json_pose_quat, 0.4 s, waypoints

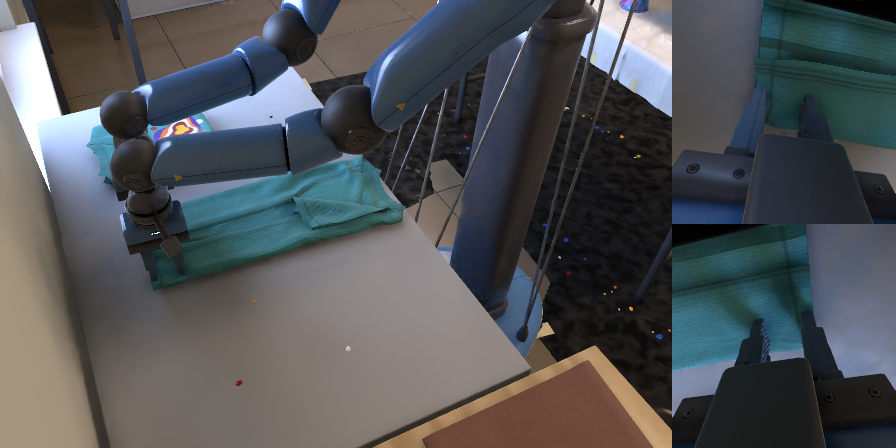R 605 -101 17, 1 0 -100, 100 -8 1, 34. L 615 29 17, 1 -1 -100, -100 7 -1, 34. Base. Camera 663 793 832, -31 -64 -71, -90 43 0
{"right": {"position": [0.605, -0.101, 0.017], "rotation": [0.002, 0.735, 0.678, 0.002], "gripper": 0.034}, "left": {"position": [0.615, 0.029, 0.017], "rotation": [0.000, -0.680, 0.733, -0.004], "gripper": 0.034}, "base": [0.000, 0.000, 0.000]}

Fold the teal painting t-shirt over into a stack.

{"right": {"position": [0.604, -0.101, 0.013], "rotation": [0.002, 0.735, 0.678, 0.004], "gripper": 0.025}, "left": {"position": [0.615, 0.029, 0.012], "rotation": [-0.002, -0.680, 0.733, 0.001], "gripper": 0.027}}
